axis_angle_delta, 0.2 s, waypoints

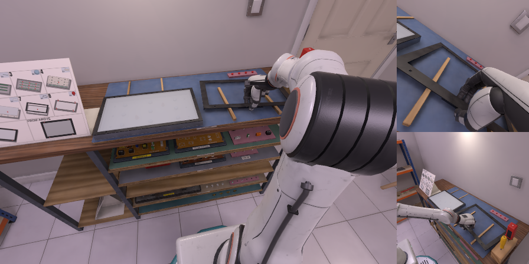R 628 -236 33, 8 -1 -100, 99 -13 8, 23, tips 22 47 175, 33 91 177, 9 92 177, -14 59 81, -31 59 73. Base. Head -11 46. Camera 20 140 538, 68 -14 -72, -20 -98 0

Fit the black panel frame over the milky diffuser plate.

position: 0.0 0.0 0.2; gripper: 0.8; thumb: 0.1 1.4 -0.4; index: -0.1 -0.8 -0.2; middle: 0.0 -0.7 -0.2; ring: -0.1 0.2 -0.1; little: 0.0 0.1 -0.1
base: 0.0 0.0 0.0
